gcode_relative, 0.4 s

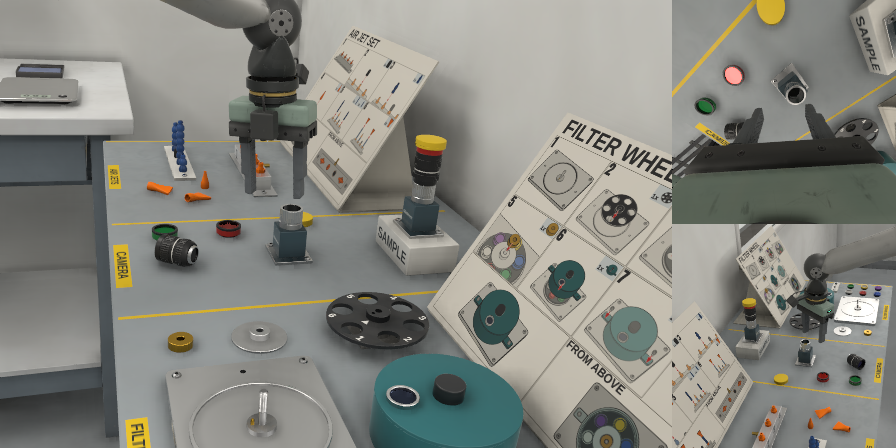R 664 165 968, 6 -5 -100, 83 -55 8, 60. Camera 431 -694 1292, 33 86 -39, 94 -32 9

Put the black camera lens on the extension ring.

G91 G1 X-66.7 Y2.4 Z-15.1 A-12.7 B0.2 C38.3 S60.1
